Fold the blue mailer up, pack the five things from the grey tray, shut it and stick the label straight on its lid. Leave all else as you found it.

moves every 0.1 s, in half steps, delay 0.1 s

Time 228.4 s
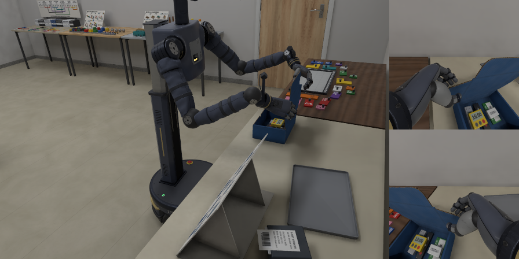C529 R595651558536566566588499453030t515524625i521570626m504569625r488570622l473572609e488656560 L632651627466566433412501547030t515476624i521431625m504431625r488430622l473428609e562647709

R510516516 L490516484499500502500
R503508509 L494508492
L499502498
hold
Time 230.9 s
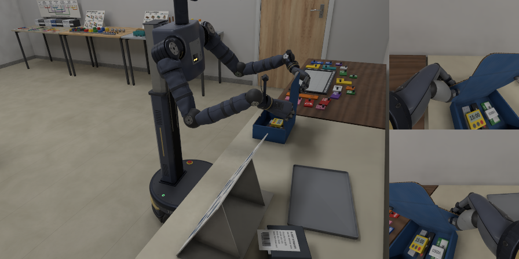C529 R596653560536566566588499453000t516539625i523552626m504552625r488551622l472550609e488657562 L630653624465566433412501547000t514463624i517450625m504450625r487451622l472451609e561648708

R498500499499502502500 L498500501500496500500
R493500502499516502500e480508502 L493502504500482500500
R487500509500532500500 L486502506500468500500e457532510
R482500511501540498500e464526531 L481502509500462500500
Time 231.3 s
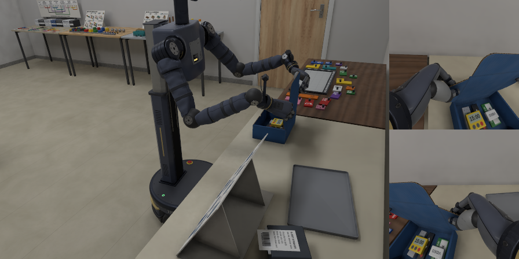C529 R596653560541566563584499446000t516539625i523552626m504552625r488551622l472550609e485659564 L630653625472566430408501539000t515463624i517450625m504450625r488451622l472451609e557652710

R484500512501542498500e464520523 L479502506498460499500
R488500513501540498500e468514516 L480502502498458499500
R487502515501540498500e476512518 L481504501498458499500
R489502516501542498500e485512523 L479504500498458499500
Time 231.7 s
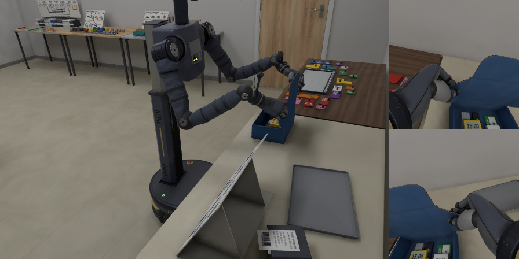C529 R593653562559565547564498423000t516539625i523552626m504552625r488552622l472550609e478663568 L627653626495565424400503509000t514463624i517451625m504450625r488451622l472451609e545659708

R489502517500542500500e493510525 L480504498500460500500
R490502518501540498500e499508525 L478506496499460502500e452524465
R492504519502540499500t502524489i497487494l502498499e506506523 L477506493498458501500e463516478
R493504523502540499500e515502521 L475506493496458501500e470512483
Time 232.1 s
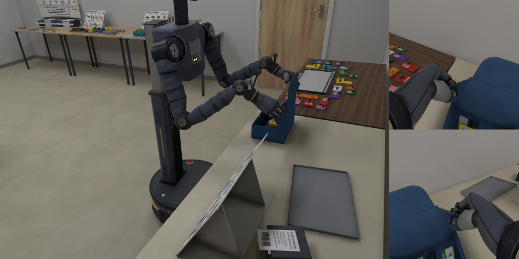C529 R591653564571564529541496409000t516539625i523552626m504552625r488552622l472550609e476664572 L624653626515565425402503483000t514463624i517450625m504450625r488451622l472451609e537664702

R496504526501542498500e521500519 L476508489496460499500e477508479
R498506527501542498500e531496516 L475508484498460499500i502514494m500504498l501501500e485506475
R500506529503540497500e538494513 L474508482498460501500e492502470
R503506530503540497500l501500500e547490512 L475508478496460501500t502478491i503516493e502500467
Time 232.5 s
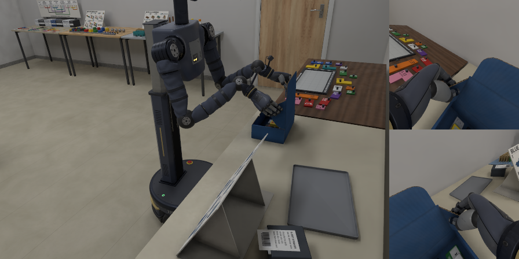C529 R589654568578562503506496400000t515540624i521553626m504553625r488551622l473550609e482664576 L619653625541562434414504450000t515462624i517449625m504450625r488452622l473451609e532666697

R504508528502536499500e548488512 L477510479496462499500e509496471
R494514527500522494500e516496509 L472516489495478496500e503498505
R480522525497506491500t502522491i499483493r500498499l499500500e478508504 L466524502492494491500e492502539
R472528525495498490500e458514500 L464532508493500489500t500479491r500500499e479506550
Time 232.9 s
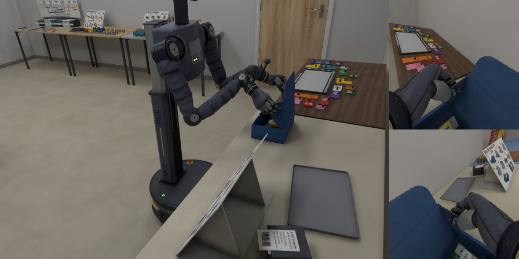C529 R588654572580558486484497401000t516541624i521554626m504553625r488550621l474550609e486663578 L616654624557559443427504432000t515461624i516448626m504450625r488454621l473452609e533665695

R474532524493498489500e456512499 L466536509493502489500
R479534521493498488500 L471538506493504489500
R482538520495496490500 L474542505495504490500i503518493r500499500
R484540518495496490500 L475544505495502490500e451508523
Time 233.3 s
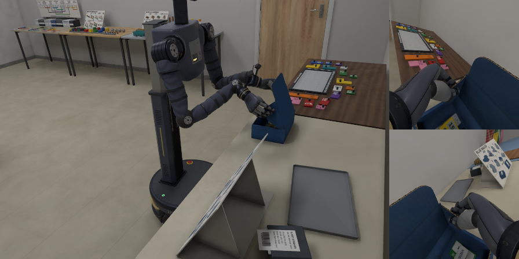C529 R581660576586547481483493402000t517541624i523555626m504553625r488550621l473549609e475666577 L608659628564547439428508431000t515461624i517448626m504449625r488453620l473452609e524667707

R487542515495498490500 L479546502495502490500t499480492r500501500e452506519
R492542514494498492500 L484546499495502490500
R494538513494496492500t500521490r500500501 L486542498495504490500i501517494
R497530511494496492500 L489534497496504493500
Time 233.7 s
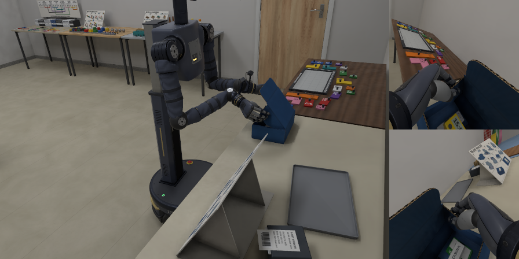C529 R577666578590538479482489402000t517541624i523555627m504553625r488550621l473549609e468667577 L604666630568538438429512430000t516461624i518448626m504449625r488453621l473452609e516667712

R498520508r500498499 L491524495497504497500
R502514507 L494516492t497480491i499515494
R505510506499498502500
hold
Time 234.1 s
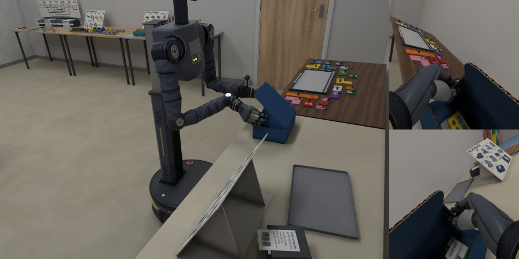C529 R576669579592533479482488402000t517541624i523555627m504553625r488549621l473549609e467667577 L603668631569534436429513430000t516461624i520447626m504449625r488453621l473452609e515667713

L498510491501502502500
Lt496481492i500517493
hold
Rt499516493i497486494m500496498r500499500 Lt497486494i501515494m500504498
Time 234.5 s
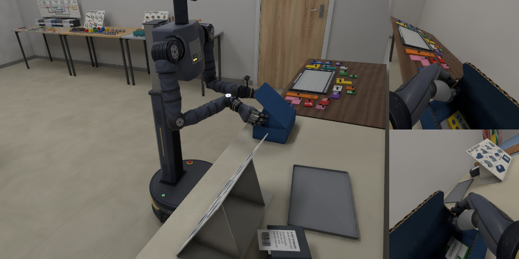C529 R576669579592533478482488402000t516541624i523555627m504553625r488549621l473549609e467667577 L603669630569534436430513430000t516460624i518446626m504449625r488453621l473452609e515667713

Rt500506498i499495498m500499499r500499500 L500508494t499495499i502505499m500501500
Rt500499500i500501500m500501500r500501500l500501500 Lt501501500i501499500m500499500r500499500l500499500
Rt500498500i501502500m500502500r500502500l500502500 Lt500502500i499498500m500498500r500497500l500498500
R504504501t500496500i500502500m500503500r500504500l500504500 Lt500503500i499494501m500497500r500496500l500496500
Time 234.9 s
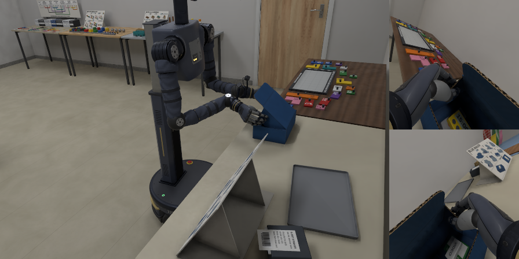C529 R576669579592533479482488402001t517540624i523558627m504554626r487550621l473550609e467667577 L603669630569534436429513430000t517462624i519445627m504448626r488453621l473451609e515667713

Rt500495500i500502499m500504499r500505500l500505500 Lt499504500i500496500m500496500r500495500l499495500
Rt500490500i500512499m500511499r500509500l500515500 Lt499510500i500487499m500488500r500485501l499484501
Rt499492500i499511498m501511499r500508500 Lt499507500i501486497m500488500r500487501l499486500
Ri498506498m500506500r500509500l500509500 Li502491495m500492500r500489501l500492500
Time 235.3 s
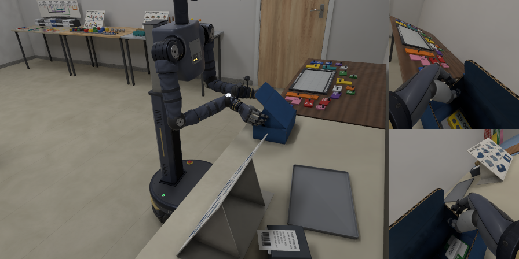C529 R576669580592534480483488402017t516532624i523566626m504563625r487557621l472561609e467667577 L603670630568535436429512431016t516469624i519438627m504440625r488442621l472440610e515667713

Ri498498499r500507500l500505500 Li502497499l500495499
R496500501i499496500 L497498503i502503501
R474490505i500496500 L480490519r500499500
R448482512i500496500e463502491 L462482537i500503500
